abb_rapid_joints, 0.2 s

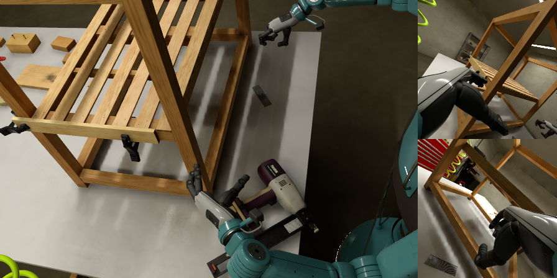R joints 31 66 -32 69 -60 36 118, 547 -493 250, 34 14 -93, 85 39 37, 27, tips 16 18 106, 16 76 107, 6 44 74. L joints 34 16 8 92 80 -70 26, 565 173 439, 0 -98 -20, -99 2 -10, 96, tips 15 12 123, 21 -106 124, 4 -106 125. Torso joints 364. Camera 357 616 1210, 27 -55 -79, -96 -23 -16
T_ROB_R: MoveAbsJ [31.2,66.1,-31.7,68.9,-59.6,35.9,117.9], vmax, fine, tool0;
T_ROB_R: g_MoveTo 27.0;
T_ROB_R: Set_thumb [15.8,18.0,106.2];
T_ROB_R: Set_index [16.1,76.4,107.5];
T_ROB_R: Set_middle [6.1,43.7,73.9];
T_ROB_L: MoveAbsJ [34.4,15.8,7.8,91.5,80.3,-69.9,26.4], vmax, fine, tool0;
T_ROB_L: g_MoveTo 96.0;
T_ROB_L: Set_thumb [15.1,11.9,123.1];
T_ROB_L: Set_index [21.2,-105.6,124.3];
T_ROB_L: Set_middle [4.1,-106.1,125.3];
Set_torso [364.1];

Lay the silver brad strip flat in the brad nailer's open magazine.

T_ROB_R: MoveAbsJ [41.3,62.5,-38.4,64.1,-70.7,38.2,118.4], vmax, fine, tool0;
T_ROB_R: g_MoveTo 26.8;
T_ROB_R: Set_thumb [15.7,17.8,106.2];
T_ROB_R: Set_index [15.6,76.3,107.8];
T_ROB_R: Set_middle [6.1,44.3,74.1];
T_ROB_L: MoveAbsJ [34.5,15.8,7.8,91.5,80.3,-69.9,26.3], vmax, fine, tool0;
